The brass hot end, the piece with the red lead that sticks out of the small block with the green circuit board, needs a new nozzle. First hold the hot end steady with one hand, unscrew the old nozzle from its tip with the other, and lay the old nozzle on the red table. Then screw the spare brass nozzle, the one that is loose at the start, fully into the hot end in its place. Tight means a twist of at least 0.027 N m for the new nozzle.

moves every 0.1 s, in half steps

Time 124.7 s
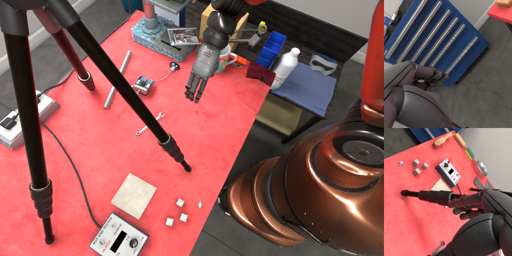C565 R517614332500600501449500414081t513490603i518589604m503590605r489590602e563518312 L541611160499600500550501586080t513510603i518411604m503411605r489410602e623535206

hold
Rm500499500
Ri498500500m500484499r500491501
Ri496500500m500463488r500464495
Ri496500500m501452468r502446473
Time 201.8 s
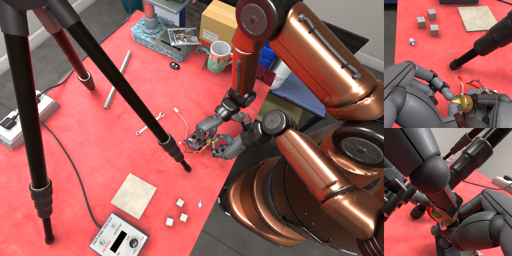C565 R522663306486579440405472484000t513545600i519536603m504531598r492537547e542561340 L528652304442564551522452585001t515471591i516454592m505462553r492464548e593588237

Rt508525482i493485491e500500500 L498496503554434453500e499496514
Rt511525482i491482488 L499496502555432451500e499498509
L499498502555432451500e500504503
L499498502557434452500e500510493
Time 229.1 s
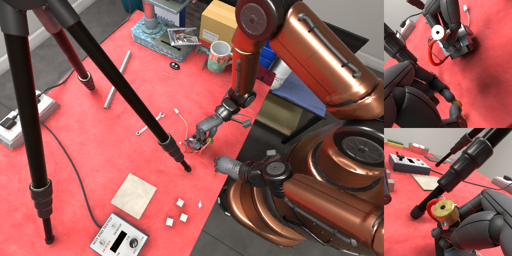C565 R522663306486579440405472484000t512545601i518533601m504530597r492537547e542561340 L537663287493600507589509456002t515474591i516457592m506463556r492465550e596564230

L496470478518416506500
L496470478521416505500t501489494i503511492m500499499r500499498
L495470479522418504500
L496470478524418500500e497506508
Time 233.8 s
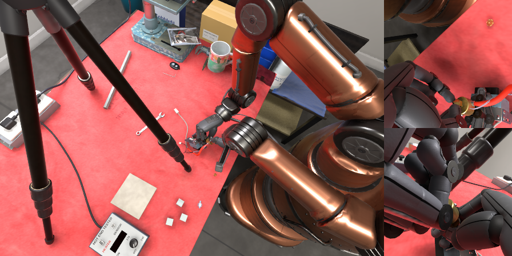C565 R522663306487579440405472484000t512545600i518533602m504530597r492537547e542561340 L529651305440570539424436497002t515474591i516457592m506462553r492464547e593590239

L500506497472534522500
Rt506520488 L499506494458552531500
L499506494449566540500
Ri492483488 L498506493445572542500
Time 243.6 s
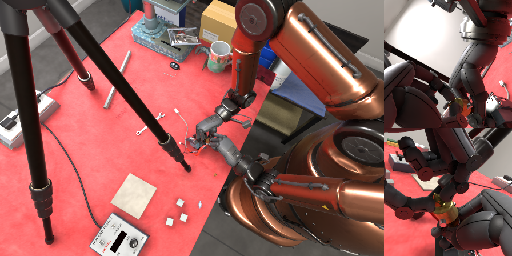C565 R521663306487579440405472485000t512545600i518534602m504529597r492537547e542561340 L527650305446571544547570446002t516473591i516455591m505462554r492464548e594569249

L499496502456558537500e503498527
L497496500468544526500
L496496502483522513500
L496496502496506505500
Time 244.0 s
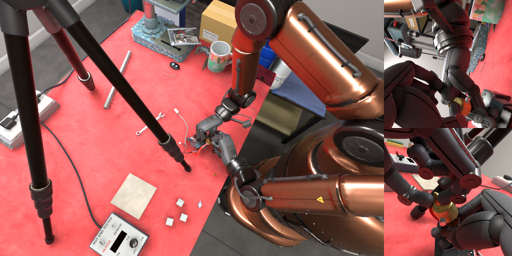C565 R521663306487579440405472485000t512545601i518533602m504529597r492537547e542561340 L527650305445572543504554416002t516473591i516455592m505462554r492464547e595569254

hold
L496496502502500501500
hold
Lt499490495i501508495m500500499
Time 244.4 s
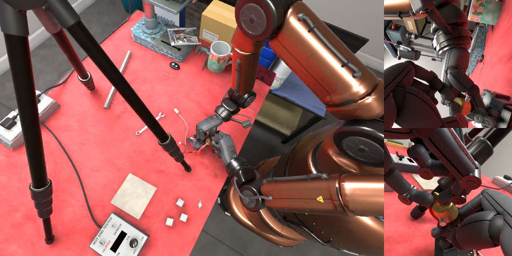C565 R521663306487579440405472485000t512545601i518533602m504529597r492537547e542561340 L527650305445571544502553415002t516473591i516455592m505462554r492464547e595569254

Lt500497499i501503499m500500499
Lt500501500i499499500m500500501
Lt500504500i498497500m500500501
Lt500506500i498494500
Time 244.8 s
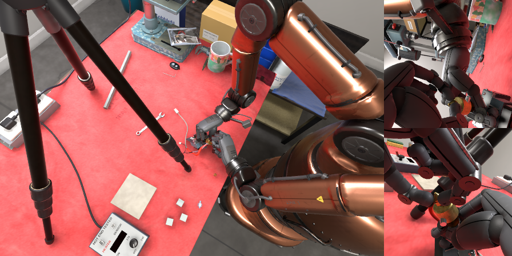C565 R522663306487579440405472484000t512545601i518533602m504529597r492537547e542561340 L527650305445571544502553415003t516474591i516454592m505462554r492464547e595569254

Lt499505500i498491500m500501504r500501503
Ri492483487 Lt499500500i499494500m500500505r500501504
Lt499497499m500500505r500501504
L500498500504496498500m500500505r500501505
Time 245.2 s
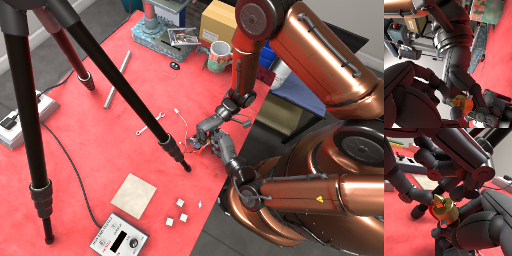C565 R522663306487579440405472484000t512545601i517532601m504529597r492537547e542561340 L527650305445571544503554416010t515477591i515447592m505463558r492465550e595569254

L499500494513484489500m500501504r500501504
L497502490525468479500
L499500492540448469500r500500502
Rt507520488 L501500496548436461500
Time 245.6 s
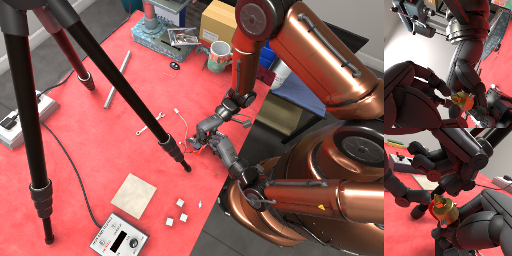C565 R522663306487579440405472484000t512545601i517532601m504529597r492537547e542561340 L526650304445571544530566431007t515475590i515447592m505463562r492466555e594569250

L501500496553432457500e497506483
L500502497555430456500
L501502498556430454500
L501502496556432454500
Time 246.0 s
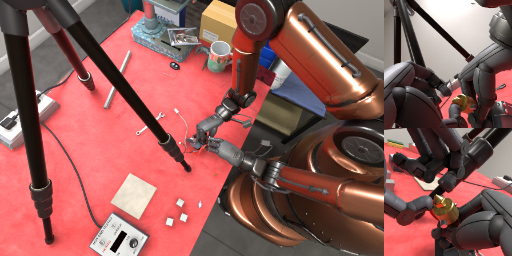C565 R522663306487579440405472484000t512545601i517532601m504529597r492537547e542561340 L526650304446571546575565489007t515475590i515447592m505464562r492466556e594570246

L501502496555434451500
Ri492483487 L502502497554432450500
Rm500496498 L503500500553432452500
L503502500551430450500
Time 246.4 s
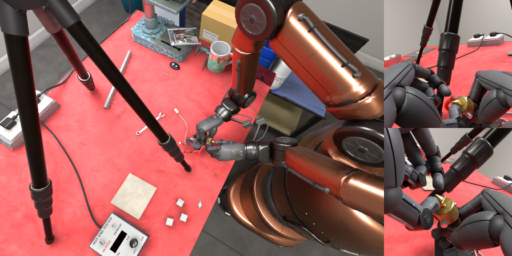C565 R522663306487579440405472484000t512545601i517532601m504529597r492537547e542561340 L526650303449571549583525550007t515475590i515447592m505464562r492466556e594571245

L503502500550430452500
L503502500550428452500
L504502501549428454500
L504500501547426455500
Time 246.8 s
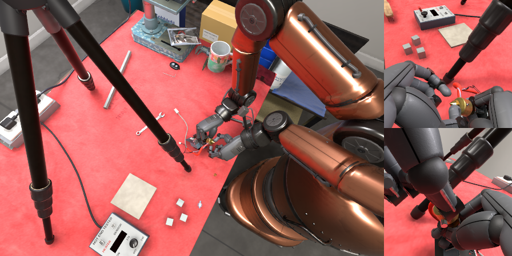C565 R522663306487579440405472484000t512545601i517532601m504529598r492537547e542561340 L527651303448570548544473586007t515475590i515447592m505464562r492466556e593573246

L505500504547426455500
L504502505547426455500
L504502505549428456500
L504500505552428456500
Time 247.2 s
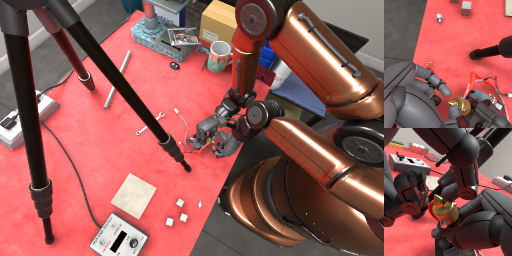C565 R522663306487579440405472484000t512545601i517532601m504529598r492537547e542561340 L527651304446571545488441580007t515475590i515447592m505464562r492466556e593579247

L502498504553430457500
Ri491482486 L502498504552432459500
L502498504542444466500
L500498503530460475500
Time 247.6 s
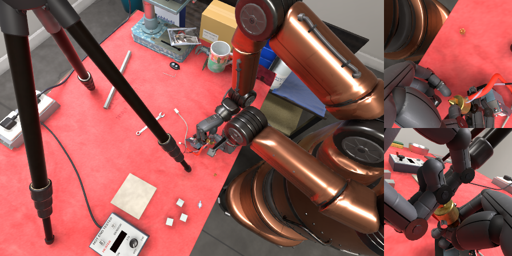C565 R522663306487579440405472484000t512545601i517532601m504529598r492537547e542561340 L528651305445571544436430532007t515475590i515447592m505464562r492466556e593587245

L500498500518478486500
hold
L502500501
hold
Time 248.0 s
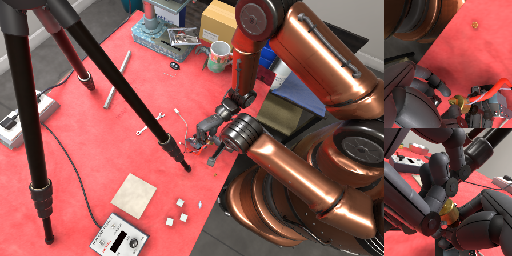C565 R522663306487579440405472484000t512545601i517532601m504529598r492537547e542561340 L528651305445571544426434514007t515475590i515447592m505464562r492466556e593588244

Ri491482485
hold
Ri491482485 L501500498496504502500
L500500497492512507500
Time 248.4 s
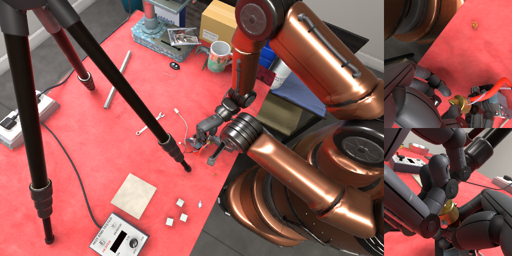C565 R522663306487579440405472484000t512545601i517531601m504529598r492537547e542561340 L528651305445571544427434515007t515475590i515447592m505464562r492466556e593588244

L500500497490520510500
L501500496487522511500
L502500497490516507500
hold
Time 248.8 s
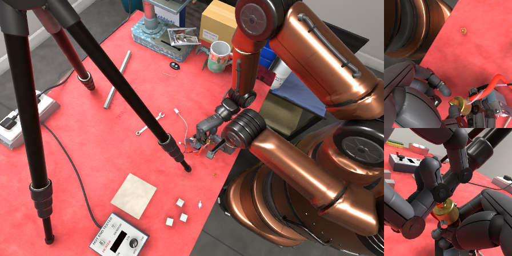C565 R522663306487579440405472484000t512545601i517531600m504529598r492537547e542561340 L528651304447571546435431531007t515475590i515447592m505464562r492466556e593587244

hold
Lt500496500i500505500
L501500498499502502500
Ri491482486 L501502498489516512500i500505500
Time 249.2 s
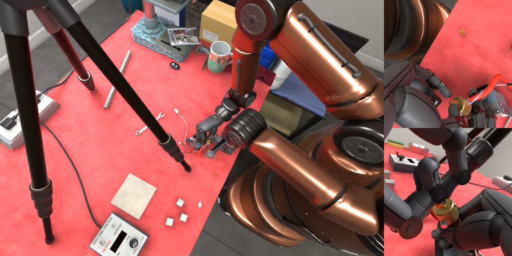C565 R522663306487579440405472484000t512545601i517531600m504529598r492537547e542561340 L528651304447571546435431532005t515473590i515449592m505464562r492466556e593587244

L501502496476534522500t500502500i501505500
Ri491482485 L501502496462552532500i500505500e499482504
Ri490480484 L498502496453564540500i500505500
L497502498450570545500t500499499i500501499
